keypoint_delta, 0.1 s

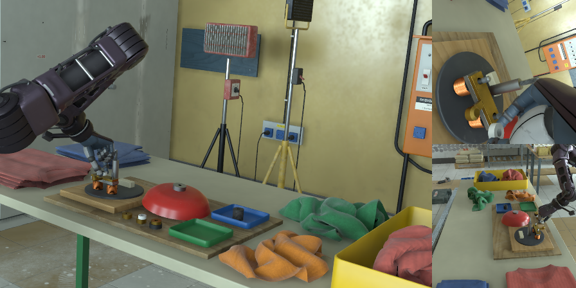R -268 398 1477, 37 92 -12, 37 -3 93, 6, tips 13 26 104, 13 51 105, 6 37 53, -8 34 48, -18 34 44. Base. Camera 505, 2 20 98, 100 -7 0

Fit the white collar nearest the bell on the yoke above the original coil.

R481492539504501507498501496t502515495i502487495m500501499r499501499l500501499 B500500500
